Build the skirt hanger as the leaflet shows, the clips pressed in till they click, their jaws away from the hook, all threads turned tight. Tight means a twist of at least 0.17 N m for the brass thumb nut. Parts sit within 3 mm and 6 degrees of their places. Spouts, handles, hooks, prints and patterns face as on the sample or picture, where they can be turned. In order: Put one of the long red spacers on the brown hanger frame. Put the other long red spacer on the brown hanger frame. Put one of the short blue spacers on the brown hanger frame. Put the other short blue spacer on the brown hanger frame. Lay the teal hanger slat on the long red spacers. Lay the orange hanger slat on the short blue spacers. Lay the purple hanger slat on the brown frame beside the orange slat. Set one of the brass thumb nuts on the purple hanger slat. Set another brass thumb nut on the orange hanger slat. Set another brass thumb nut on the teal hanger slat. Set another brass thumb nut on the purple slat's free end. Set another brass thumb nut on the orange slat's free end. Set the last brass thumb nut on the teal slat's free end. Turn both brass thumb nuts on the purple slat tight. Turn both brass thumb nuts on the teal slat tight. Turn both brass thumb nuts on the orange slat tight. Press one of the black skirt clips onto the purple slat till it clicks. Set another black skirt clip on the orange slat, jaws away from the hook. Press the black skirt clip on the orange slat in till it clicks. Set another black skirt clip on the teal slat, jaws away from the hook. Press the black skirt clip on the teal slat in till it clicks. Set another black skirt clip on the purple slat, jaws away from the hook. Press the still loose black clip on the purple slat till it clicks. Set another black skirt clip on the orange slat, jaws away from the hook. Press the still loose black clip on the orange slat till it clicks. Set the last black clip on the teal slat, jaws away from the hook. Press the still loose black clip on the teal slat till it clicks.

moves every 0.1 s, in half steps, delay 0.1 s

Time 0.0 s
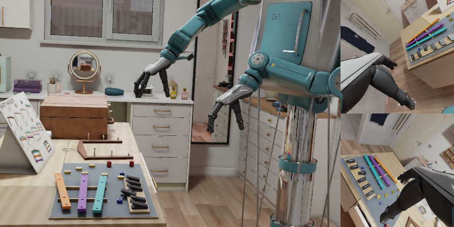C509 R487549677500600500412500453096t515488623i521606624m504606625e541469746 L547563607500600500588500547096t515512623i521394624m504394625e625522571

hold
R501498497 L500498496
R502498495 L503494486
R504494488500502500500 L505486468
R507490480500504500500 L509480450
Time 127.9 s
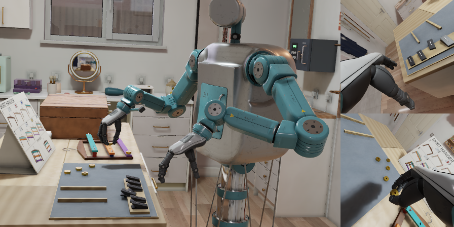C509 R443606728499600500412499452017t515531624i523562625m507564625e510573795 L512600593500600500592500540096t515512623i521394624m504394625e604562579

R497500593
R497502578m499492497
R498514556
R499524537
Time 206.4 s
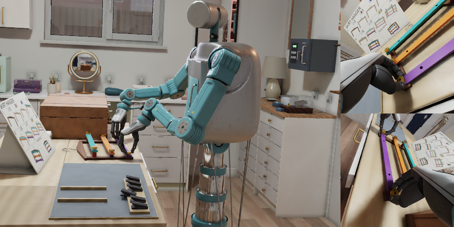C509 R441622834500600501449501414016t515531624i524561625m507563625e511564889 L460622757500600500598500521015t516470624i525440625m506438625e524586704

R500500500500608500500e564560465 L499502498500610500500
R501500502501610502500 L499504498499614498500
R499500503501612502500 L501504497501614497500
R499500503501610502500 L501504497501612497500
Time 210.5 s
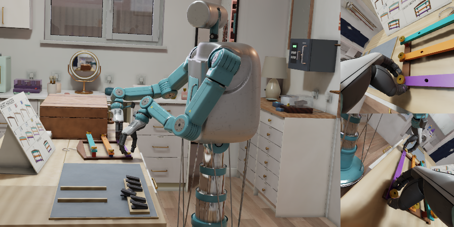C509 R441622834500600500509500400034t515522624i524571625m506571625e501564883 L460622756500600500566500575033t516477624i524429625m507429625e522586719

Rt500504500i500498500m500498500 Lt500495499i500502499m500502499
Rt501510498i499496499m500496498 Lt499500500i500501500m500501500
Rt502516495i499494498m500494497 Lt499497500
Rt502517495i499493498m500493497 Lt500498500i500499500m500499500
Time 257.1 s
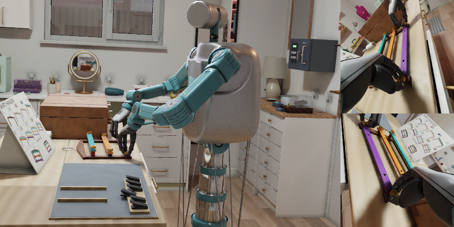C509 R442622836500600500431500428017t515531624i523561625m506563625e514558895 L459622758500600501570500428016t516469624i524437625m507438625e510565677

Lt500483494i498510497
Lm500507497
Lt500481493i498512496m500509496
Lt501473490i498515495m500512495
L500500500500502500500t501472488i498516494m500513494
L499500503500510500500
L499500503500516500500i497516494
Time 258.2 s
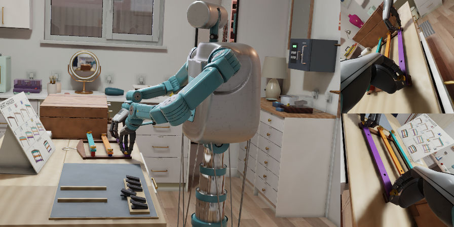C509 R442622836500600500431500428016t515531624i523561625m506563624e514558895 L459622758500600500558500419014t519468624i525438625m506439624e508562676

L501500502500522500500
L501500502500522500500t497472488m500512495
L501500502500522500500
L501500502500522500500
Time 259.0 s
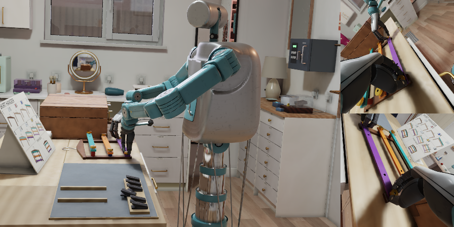C509 R442622836500600500431500428016t515531624i523561625m506563624e514558895 L459622758500600500533500406014t521468624i524438625m506440624e503556677

hold
hold
L501500502t492472488
L500500504
Lt491472488i497515495
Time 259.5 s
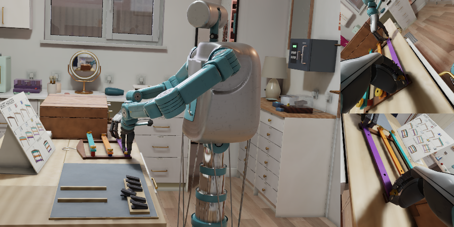C509 R442622836500600500431500428016t515531624i523561625m506563624e514558895 L459622758500600500532500405014t521468624i524438625m506439624e503556677

hold
hold
L498500501500502500500t493472488i498511496m500513494
hold
hold
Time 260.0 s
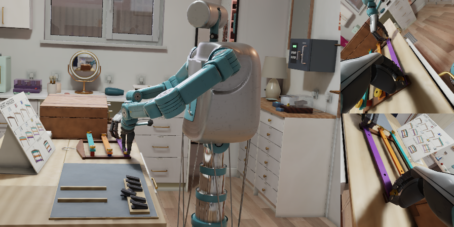C509 R442622836500600500431500428016t515531624i523561625m506563624e514558895 L459622758500600500531500405013t518468624i524441625m506438625e503556678

Rt500515495m500492497
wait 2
R500500500t500508498i500497499m500496499 Lt495486495i499505498m500507497
Rt501500500i500500501m500499500 Lt501500500i500501500m500501500
R500498500t500499500i500501500m500501500 L499500503500498500500t500501500i500499500m500499500
R498498501500498500500t500499500i500502500m500502500 L498500501500492500500t500501500i500498500m500498500
R498500501t500498500i500502500m500502500 L499498498500480500500t499501500i500498500m500497500
R498502501500498500500t500498500i500503500m500503500 L497498499500466500500t499501500i500497500m500497500
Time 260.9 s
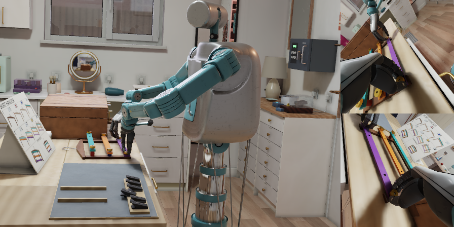C509 R442622836500600500431500427019t514529624i523562625m506564625e514558895 L459622759500600500533500405017t519470624i524440625m506437625e503556678

Rt500494500i500506500m500505500 L497500499500452500500t498508500i500490500m500492500
Ri500506500 L497500497501442502500t498507500i499489500m501494500
Ri500505500m501503500 L497502497501448502500t498505500i500493500
Rt501498500m501502500 L497502497501462502500
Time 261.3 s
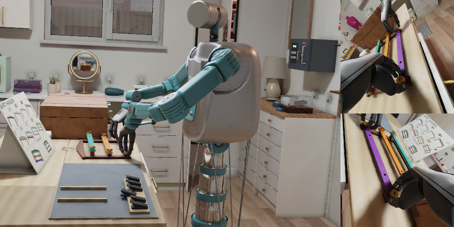C509 R441623836500600500432500427029t514524624i523568625m506569625e514558895 L458622758500600500561500421031t517476624i524431625m506429625e508561677

L497502499500478500500
L500500500t499500500
hold
hold
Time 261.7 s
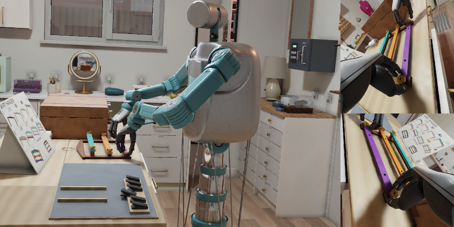C509 R441622836500600500432500427033t515523624i523571625m507571625e514558895 L458622758500600500575500434034t516478624i524429625m507428625e510565678

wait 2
Rt500502500i500499500m500498500 Lt500497500i499501500m500502500
Rt500508500i500493500m500492500 Lt500492500i499507500m500508500
Rt500503500i501497500m500497500 Lt500490500i500510500m500511500
Rt500505500i500498500 Lt500496500i500509500m500505500
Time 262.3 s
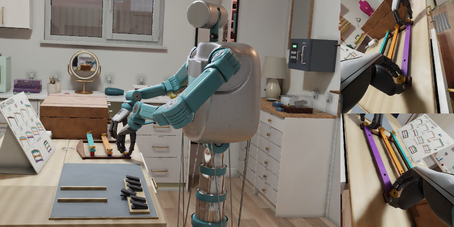C509 R441622836500600500432500427025t515527624i523567625m507567625e514558895 L458622758500600500575500433025t515473624i524432625m507433625e510565678

Rt500500501i500499500m500499500 Lt500496500i500504500m500505500
Rt500503500i500496500m500496500 Lt500495498i499501499m500502499
Rt500504500 L500500500t501488496i499503498m500505497
Rt500505500i500496500m500496500 Lt501485495i499505498m499505497
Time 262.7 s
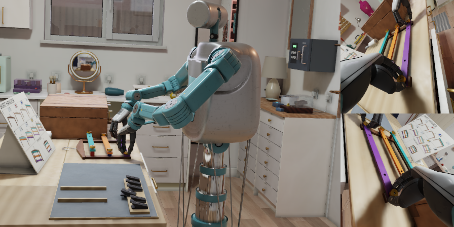C509 R441622836500600500432500427021t515528625i524564625m507565625e514558895 L458622758500600500575500433018t515470624i524436625m507438625e510565678

Rt500502499i499500500m500499500
Rt500509497i499498499m499496498 Li499507498m500506498
Rt501516495i499494498m499493497 Lm500506498
Rt502518495i499493498m499492497 Lt501486496
R500500500m500492497 L500498500500502500500
Ri499493498m500491497 L500500500500506500500
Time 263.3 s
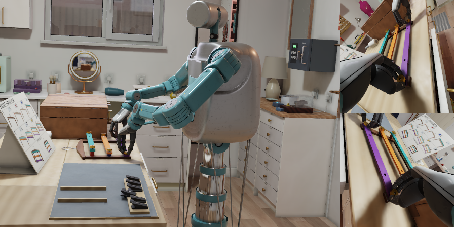C509 R441623836500600500432500427016t515532624i523562625m506563625e514558895 L458622758500600500575500433016t515469624i524436625m506438625e510565678

Rt501516495 L500500500500510500500
L502500499500512500500
L502500499500512500500
hold
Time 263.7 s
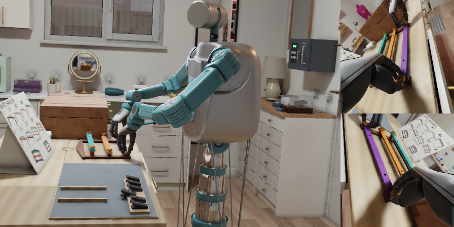C509 R441623836500600500432500427016t515532624i523561625m506563625e514558895 L458622758500600500570500428016t516468624i524436625m506438625e510564677

Lt500485495i499509498m500507498
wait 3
Lt501477491i497512496m500510495
Lt501473489i497514495m500512494
L503500501500506500500t501472489i497515495m500513494
L501500504500512500500
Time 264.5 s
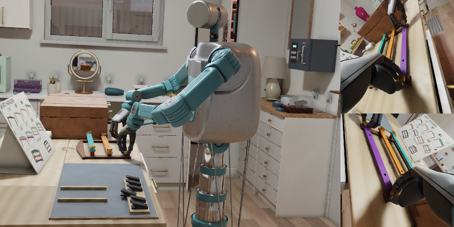C509 R441623836500600500432500427016t515532624i523561625m506563625e514558895 L458622758500600500568500427015t516468624i524436625m506439625e509563677

L501500504500518500500t501472488
L501500504500520500500
L501500502499522498500
L501500502499522498500
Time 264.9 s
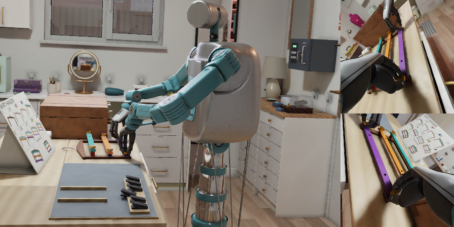C509 R441623836500600500432500427016t515531624i523561625m506563625e514558895 L458622758499600500560500420014t518468624i523436625m506440624e508561677

L501500502500522500500
L501500504502522499500t496472488i498516494
L501500502500522500500
L501500502500522500500t494472488m500510496
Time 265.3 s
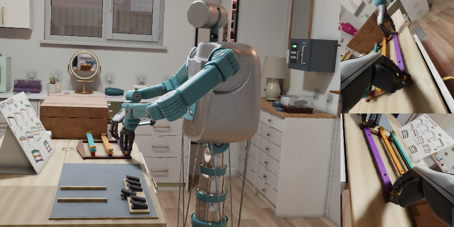C509 R441623836500600500432500427016t515531624i523561625m506563625e514558895 L458622758500600500547500412014t521468624i523436625m506441624e505558677

L501500504500522500500
L503500501500522500500t492472488m500509496
L503500501500518500500
hold
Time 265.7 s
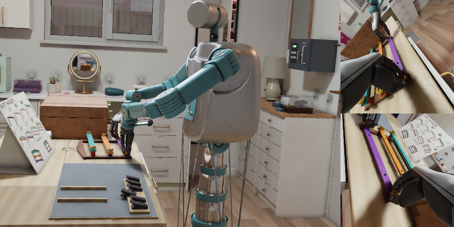C509 R441623836500600500432500427016t515531624i523561625m506563625e514558895 L458622758500600500534500406014t521468624i524436625m506441624e503556677

hold
hold
Lt509477490i498516495m499508496
Lt511483493
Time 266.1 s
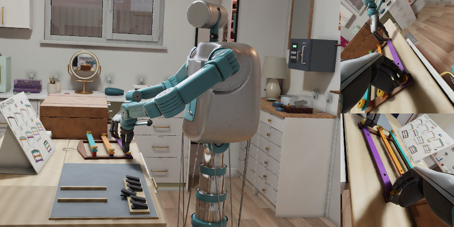C509 R442623836500600500432500427016t515531624i523561625m506563625e514558895 L458622758500600501531501405000t507456619i524438625m506446622e503556678

Lt509494498i499507497m499504498
Lt507511503i499497500m500493501
Lt506523505i500490501m501485502
Lt506526505i500489501m501486502
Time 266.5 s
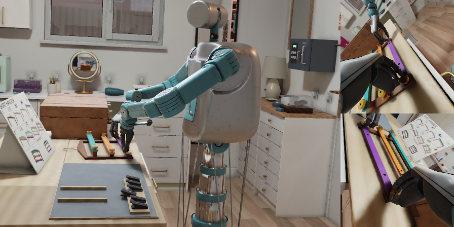C509 R442623836500600500432500427016t515531624i523561625m506563625e514558895 L458622759499600501531501405000t511455619i524438624m506441623e503556678

L503506497499500498500t505527506i500491501
Lt504519502i500497500
Lt500503500
Lt499496499
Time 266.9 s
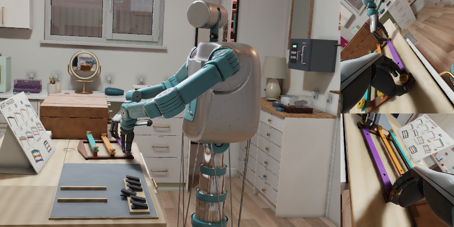C509 R442623836500600500432500427016t515531624i523561625m506563625e514558895 L458622758500600500531500405040t517484625i524429625m507429625e503556678

L499500498500494500500t498494500
Ri499494498m500490495 L500498500500488500500
L502498499500472500500
L503498501500458500500t500499500
